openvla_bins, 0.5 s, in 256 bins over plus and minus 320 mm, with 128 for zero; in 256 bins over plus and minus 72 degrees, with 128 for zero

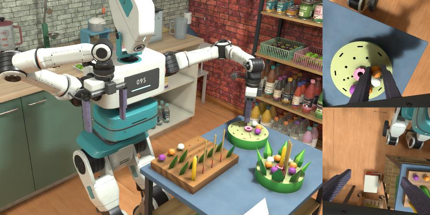R -189 49 1297, -3 89 46, 75 -28 60, 128. L 394 50 1735, -3 89 46, 28 -44 86, 26. Base. Camera 1752, 3 -89 -46

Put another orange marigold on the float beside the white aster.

128 128 128 128 128 128 255 128 127 127 128 128 128 69 128 128 128
